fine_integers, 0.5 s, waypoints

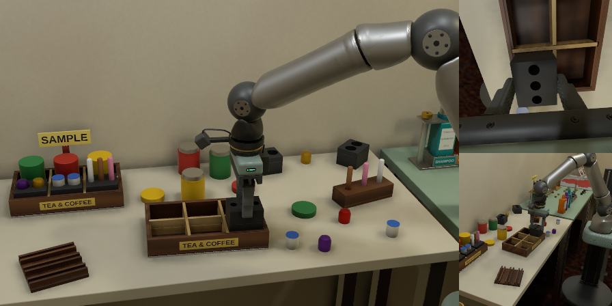R 450 -334 911, 0 0 -100, -7 -100 0, 57. Camera 745 754 1573, -21 -87 -44, -97 23 2
45025,-33379,91083,31360,-1119,8,5732

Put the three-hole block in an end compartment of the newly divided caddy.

45042,-33388,89814,31359,-1123,13,4764
